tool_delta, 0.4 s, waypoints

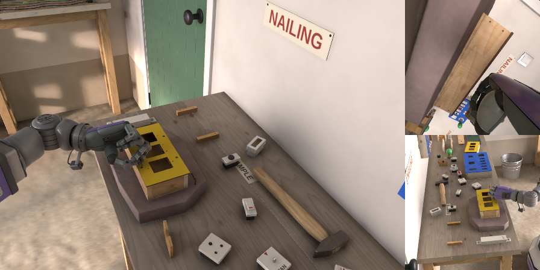R -113 490 521, 69 12 -72, 73 -12 68, 0, tips 18 42 103, 20 52 102, 5 36 102, -8 30 69, -18 28 65. Base. Camera 601, 2 62 79, 100 -3 0

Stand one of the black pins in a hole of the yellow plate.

R500500500499500500501t500503499i500499499m500508509r500500499l501501501
